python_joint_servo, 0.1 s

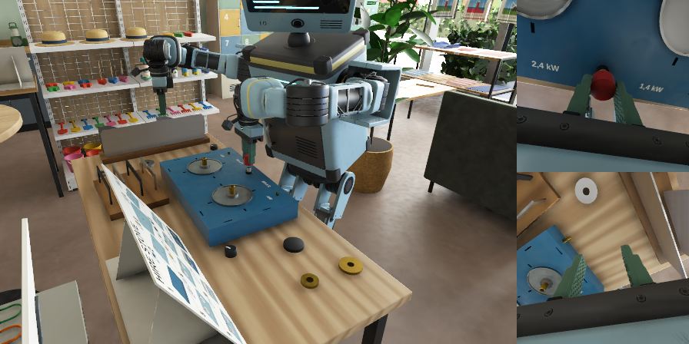R joints 116 84 -82 125 100 -102 76, 344 -402 215, 1 0 -100, -56 -83 -1, 50. L joints 115 9 -98 123 92 -81 97, 277 -15 118, 1 0 -100, -28 -96 -1, 31. Torso joints 475. Base. Camera 1009 751 614, -63 -62 -46, -70 71 0
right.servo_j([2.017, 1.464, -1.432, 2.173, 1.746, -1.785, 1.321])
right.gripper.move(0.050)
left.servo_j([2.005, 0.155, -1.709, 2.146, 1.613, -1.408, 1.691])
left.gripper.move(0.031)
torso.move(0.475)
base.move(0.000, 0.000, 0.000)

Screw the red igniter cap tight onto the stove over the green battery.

left.servo_j([1.996, 0.155, -1.720, 2.149, 1.600, -1.403, 1.694])
left.gripper.move(0.021)
